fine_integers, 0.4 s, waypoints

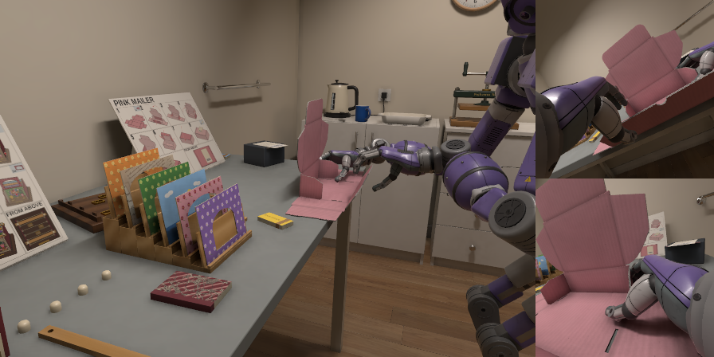R 606 -105 819, 29 77 -57, 93 -7 37, 67, tips 28 11 124, 20 95 125, 4 91 125, -13 87 122. L 467 68 868, 66 0 -75, -75 -2 -66, 55, tips 15 -12 124, 21 -82 125, 4 -82 125, -13 -83 121. Base. Camera 400 1109 1146, 31 -91 -27, -95 -32 0
60606,-10539,81908,-16823,-18738,-12255,6692,2777,1096,12419,2025,9499,12475,408,9078,12530,-1254,8675,12181,46718,6818,86849,-18158,17842,-6866,5507,1510,-1200,12423,2120,-8208,12523,382,-8205,12512,-1279,-8308,12139,0,0,0

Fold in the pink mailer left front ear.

60542,-10350,80908,-16816,-18974,-12097,7454,1529,249,12413,2053,9251,12524,404,9120,12526,-1258,8655,12181,47313,14411,85849,-19469,19532,-6751,5727,1489,-1165,12423,2119,-8265,12524,411,-8328,12549,-1283,-8336,12137,3,-16,0
